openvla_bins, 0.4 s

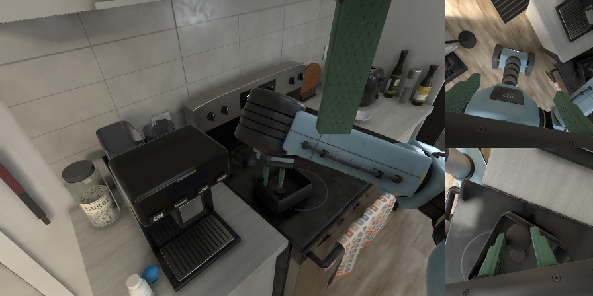R 167 113 762, 2 90 43, -95 -12 30, 35. L 65 16 99, 8 79 60, 12 -61 78, 110. Camera 679, -8 -79 -60

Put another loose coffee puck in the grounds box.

161 110 132 127 69 82 74 128 128 128 128 128 128 255
